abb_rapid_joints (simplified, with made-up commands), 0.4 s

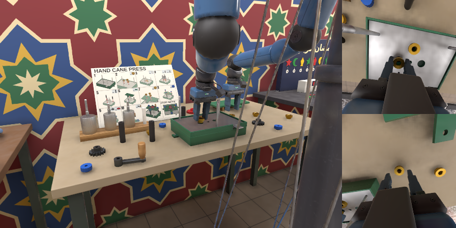R joints -6 8 71 0 -79 6, 470 -176 55, 0 0 -100, -1 -100 0, 46. L joints -30 -12 96 -5 -76 30, 356 78 77, 17 0 -99, -1 -100 0, 31. Torso joints 845. Base. Camera -348 511 337, 88 -38 -29, -40 -92 -2
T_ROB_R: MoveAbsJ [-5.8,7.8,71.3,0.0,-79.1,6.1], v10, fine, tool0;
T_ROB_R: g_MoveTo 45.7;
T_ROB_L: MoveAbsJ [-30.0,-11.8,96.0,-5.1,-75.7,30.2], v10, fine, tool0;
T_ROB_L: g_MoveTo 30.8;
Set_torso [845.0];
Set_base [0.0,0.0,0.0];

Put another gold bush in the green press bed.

T_ROB_L: MoveAbsJ [-30.0,-11.4,93.9,-5.1,-73.9,30.3], v30, fine, tool0;
T_ROB_L: g_MoveTo 0.0;
Set_base [0.1,0.0,0.0];
